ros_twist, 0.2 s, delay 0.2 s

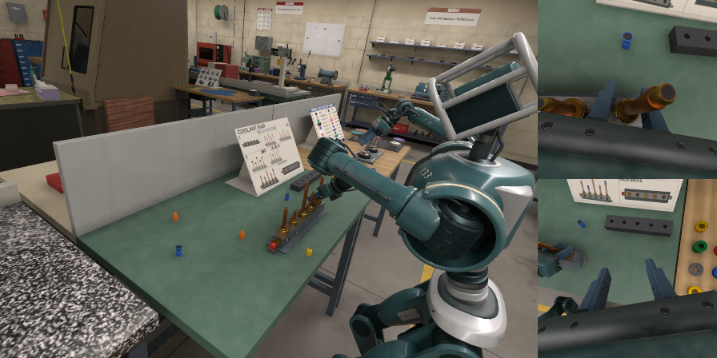R 401 -405 264, 58 21 -79, 35 -94 1, 50. L 472 -139 65, 69 -12 -71, -18 -98 -1, 35. Base. Camera 116 833 586, 46 -78 -42, -83 -54 10

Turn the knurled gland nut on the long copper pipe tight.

right_twist: {linear: {x: 0.000, y: 0.000, z: 0.000}, angular: {x: 0.00, y: 0.00, z: 0.00}}
right_gripper: {position: 0.050}
left_twist: {linear: {x: -0.021, y: -0.083, z: 0.000}, angular: {x: 0.00, y: 0.00, z: 0.00}}
left_gripper: {position: 0.035}
cmd_vel: {linear: {x: -0.001, y: 0.001}, angular: {z: 0.01}}
